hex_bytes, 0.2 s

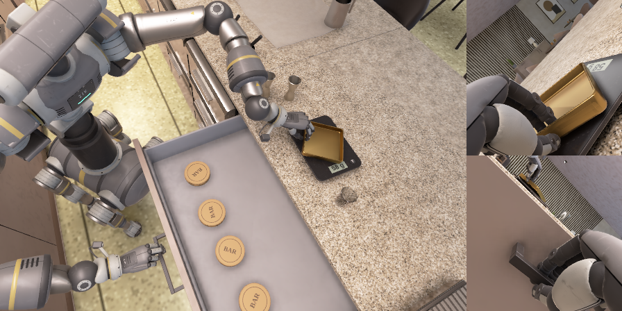R -188 862 143, 52 83 20, 77 -56 30, 0, tips 12 38 102, 20 49 106, 5 49 106, -9 36 47, -18 35 42. L 262 733 482, 45 89 -2, -89 45 5, 4, tips 13 -32 104, 20 -48 105, 5 -49 106, -9 -36 47, -18 -35 43. Camera 1705, 4 87 49, 100 -4 0

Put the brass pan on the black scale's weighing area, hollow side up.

81C8EF8A5800800800FFF80080080080080080080080080080080080080080080080E7F76A7800800800C157F887D80F80A7B98017F47A67FD80481382B7FC80D827
